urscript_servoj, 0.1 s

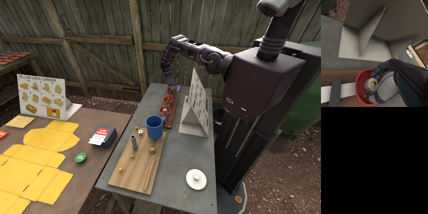R joints 14 95 -110 59 4 65 -8, 19 -580 100, 1 -14 -99, -4 99 -14, 35, tips 12 15 104, 20 63 105, 6 62 105, -8 34 55, -18 33 50. Torso joints 733. Base. Camera 603 221 758, -39 -65 -65, -85 53 -3
servoj([0.2408, 1.6664, -1.9159, 1.0325, 0.0634, 1.1356, -0.1437])
rq_move(146)
set_thumb([0.012, 0.015, 0.104])
set_index([0.020, 0.063, 0.105])
set_middle([0.006, 0.062, 0.105])
set_ring([-0.008, 0.034, 0.055])
set_little([-0.018, 0.033, 0.050])
set_torso([0.733])
set_base([0.000, 0.000, 0.0000])

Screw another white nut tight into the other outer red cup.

servoj([0.2464, 1.7150, -1.7670, 1.1611, -0.3710, 1.0239, -0.2842])
rq_move(144)
set_thumb([0.012, 0.016, 0.105])
set_index([0.019, 0.063, 0.105])
set_base([0.000, 0.000, -0.0001])
